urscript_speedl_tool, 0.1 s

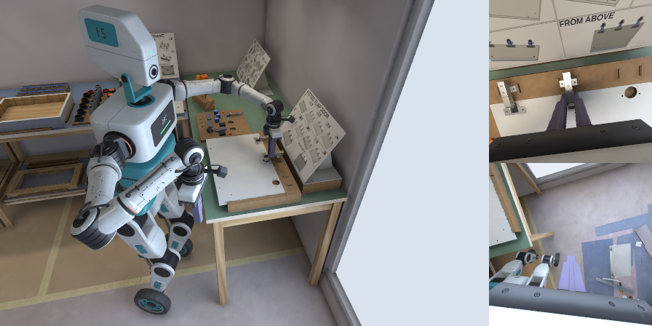R -138 749 632, 0 100 0, -19 0 -98, 0. L 140 950 1218, 0 100 0, 21 0 -98, 16. Base. Camera 1028, 1 64 77, 100 -1 0

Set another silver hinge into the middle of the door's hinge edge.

speedl(in_tool([0.000, 0.000, 0.000, 0.00, 0.00, 0.00]), a=5) # right
rq_move(255) # right
speedl(in_tool([0.000, 0.000, 0.000, 0.00, 0.00, 0.00]), a=5) # left
rq_move(255) # left
set_base([0.000, 0.000, 0.00])
